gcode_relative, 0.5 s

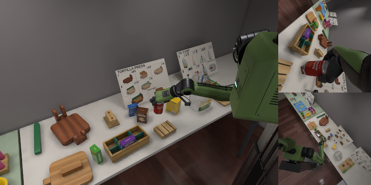R 418 -294 977, 28 -51 -81, 90 43 4, 47, tips 15 13 124, 23 75 125, 5 74 125, -10 43 56. Base. Camera 305 540 1668, 21 -78 -59, -97 -24 -3

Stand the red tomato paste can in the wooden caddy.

G91 G1 X1.1 Y0.8 Z-0.2 A0.0 B0.0 C0.0 S32.0
M100 (base) 115.9 12.8 13.0
